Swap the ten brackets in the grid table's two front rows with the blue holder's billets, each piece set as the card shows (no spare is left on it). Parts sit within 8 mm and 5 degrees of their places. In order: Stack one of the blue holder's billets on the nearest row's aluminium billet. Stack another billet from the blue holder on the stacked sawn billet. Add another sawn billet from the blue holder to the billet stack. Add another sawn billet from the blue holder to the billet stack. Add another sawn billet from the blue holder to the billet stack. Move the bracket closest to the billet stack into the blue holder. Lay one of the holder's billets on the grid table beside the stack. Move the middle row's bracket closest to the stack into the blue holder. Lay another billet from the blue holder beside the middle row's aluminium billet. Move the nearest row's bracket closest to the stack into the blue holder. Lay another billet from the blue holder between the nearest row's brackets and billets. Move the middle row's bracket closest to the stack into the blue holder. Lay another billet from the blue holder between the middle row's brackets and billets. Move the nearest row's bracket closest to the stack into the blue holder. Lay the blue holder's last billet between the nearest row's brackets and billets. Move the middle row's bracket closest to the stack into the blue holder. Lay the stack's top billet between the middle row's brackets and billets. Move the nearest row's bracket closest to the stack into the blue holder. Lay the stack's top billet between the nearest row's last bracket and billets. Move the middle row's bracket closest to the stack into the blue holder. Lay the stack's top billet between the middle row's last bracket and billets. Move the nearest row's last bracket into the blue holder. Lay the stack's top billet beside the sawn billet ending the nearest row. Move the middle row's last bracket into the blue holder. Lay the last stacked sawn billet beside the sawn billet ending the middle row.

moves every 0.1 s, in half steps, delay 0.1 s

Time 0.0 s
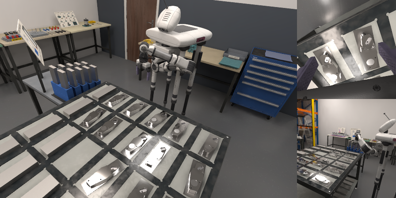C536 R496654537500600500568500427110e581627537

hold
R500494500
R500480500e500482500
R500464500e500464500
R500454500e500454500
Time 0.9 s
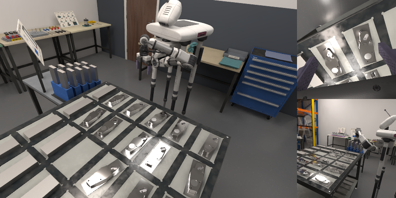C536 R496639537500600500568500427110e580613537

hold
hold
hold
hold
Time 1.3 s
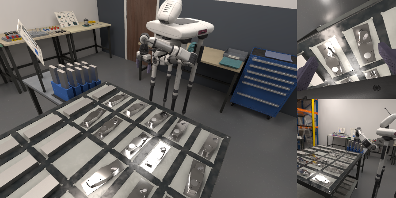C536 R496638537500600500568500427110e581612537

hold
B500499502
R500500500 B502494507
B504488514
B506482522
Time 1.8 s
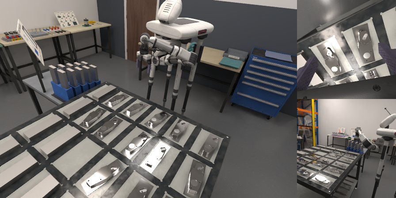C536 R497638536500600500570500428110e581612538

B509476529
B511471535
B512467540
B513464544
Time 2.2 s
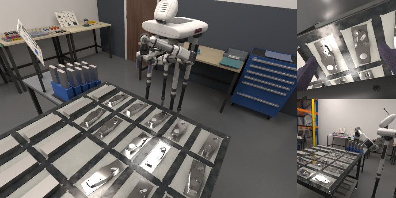C536 R496638534500600500577500436110e580612545

B514462547
B515461549
B516460550
B515460550
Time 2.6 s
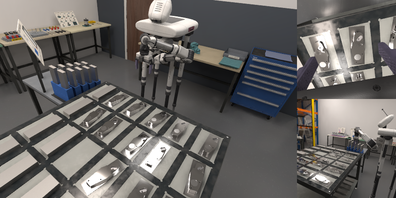C536 R497638532500600500585500448110e578612554

B515461548
B514463545
B512466541
B510471536
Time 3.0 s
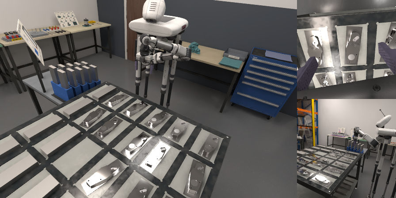C536 R498638530500600500592500460110e575612563

B509475530
B507481524
B505486517
B503492510
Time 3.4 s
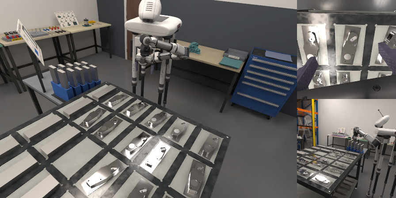C536 R498638528500600500594500467110e573612568

hold
hold
hold
hold
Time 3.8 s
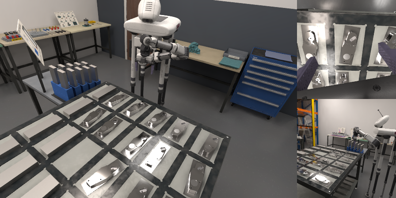C536 R499638528500600500595500468110e573612568

hold
R491500506500500500486
R481502514499500502500
R464504524496502502500
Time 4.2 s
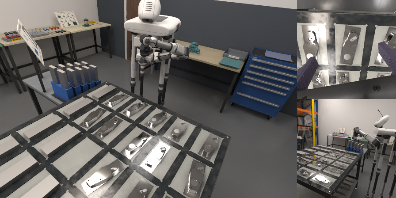C536 R497639530500600500595500468110e573611568

R448506535494502501500
R432506548493502503500e478470485
R419508556494502506500e471462483
R414510560494504506500e462462470
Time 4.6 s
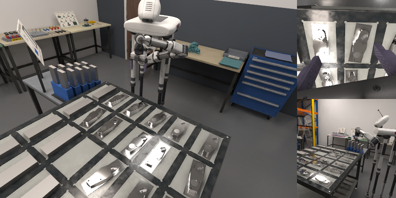C536 R482640539498600495594500466096e568605564

R413510562492504504500e452476446
R413510562491504506500e439492425
R411510561491504506500e423502407
R413512562491502506500e403504401
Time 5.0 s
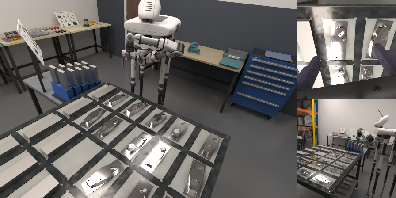C536 R463642552495599488593500464096e554601549

R414514563493504507500e387504407
R414514563493504507500e371502416
R416516564491504506500e355500426
R416520567491504506500e344500441
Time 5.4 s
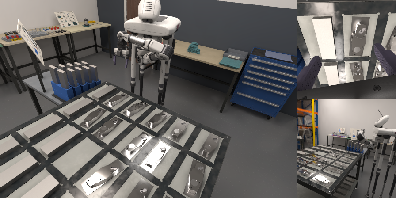C536 R444645566491598481592501462096e527601531

R420522569490504508500e336504457
R423526568488504507500e340496479
R424528569488506507500e340498498
R426530571488506507500e338506511
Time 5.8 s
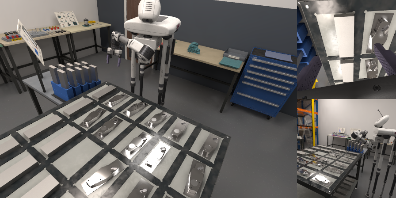C536 R427651580486595473591501459096e491600526

R427532572487506508500e341512525
R427536572487506508500e353508543
R429536573487506508500e370496557
R430536571487506508500e373512564
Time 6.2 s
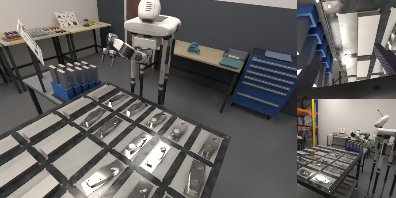C536 R411659596480591464589502455096e459601534

R429538570487506508500e383516570
R427542569487506508500e399508579
R426542566486506507500
R426544563486506507500
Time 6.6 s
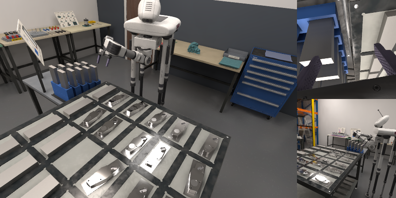C536 R395667611474586455587501451096e436603552

R422544558487506508500
R420546554487506508500
R418548553486506507500
R419548552486506507500
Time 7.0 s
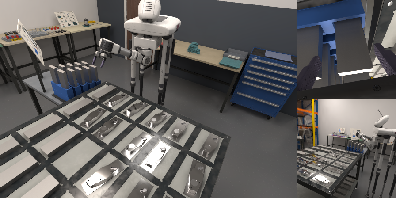C536 R378677623467579447585501448096e421608571

R422546548487506508500
R430542540488506507500
R441536530492504504500e476522556
R459524521495504504500
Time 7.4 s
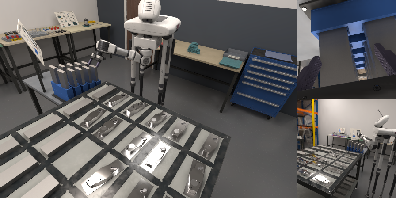C536 R363686632462572442584500445096e413614586

R473512511496504502500
R488506504
R496504499500500500500
hold
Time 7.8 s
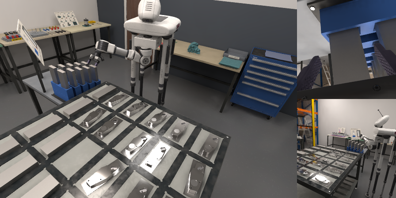C536 R360687634461571441583500444096e412615589

hold
R491500492
R481504485499498502500
R480514479
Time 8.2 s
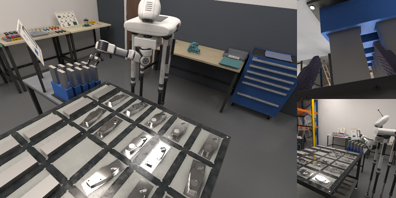C536 R358688632461570441583500445096e412616589

R482526476
R481532470
R480536469
R482532476
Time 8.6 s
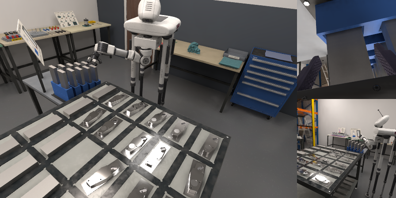C536 R354694626461570440584500445096e412619586

R487522484
R494510491
hold
hold
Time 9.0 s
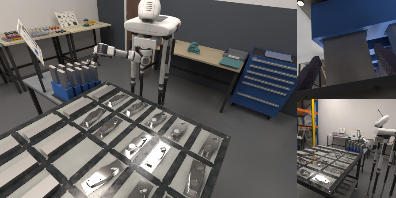C536 R352697624461570440583500445096e411621585

R500500500500500500460
R500500500500500500460
R500500500500500500460
hold
R500500500500500500460
R500500500500500500460
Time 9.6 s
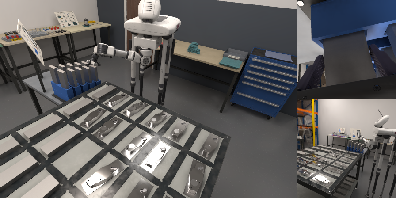C536 R352697624461570440583500445075e411621585

R500500500500500500490
R500500500500500500490
R500490500500500500490
R500472500
R500442500
R500412500
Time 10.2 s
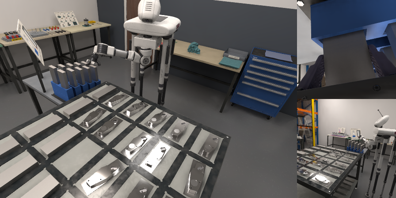C536 R352695624462571441583499445075e412618584

R502404504
R501420503
R502450501
R500476500
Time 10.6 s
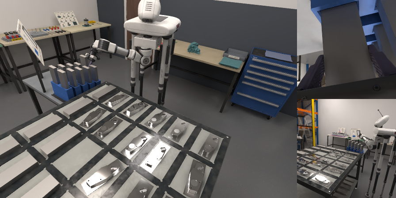C536 R352678624461571441583500445075e416610583

hold
hold
hold
R510488507501500498500
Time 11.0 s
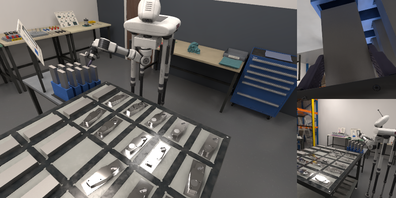C536 R352677624461571441583500445075e416610583

R521484512505500496500
R535474519512500493500
R553470521517500490500
R570464514523500484500
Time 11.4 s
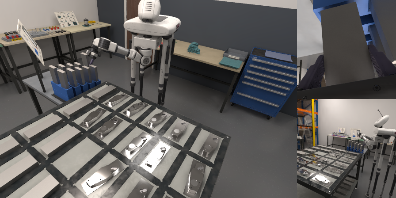C536 R359674627466578448583500445075e418607579

R584466504528500480500
R589468486531500480500e535512413
R591470469531500480500e538536398
R587476453529500479500
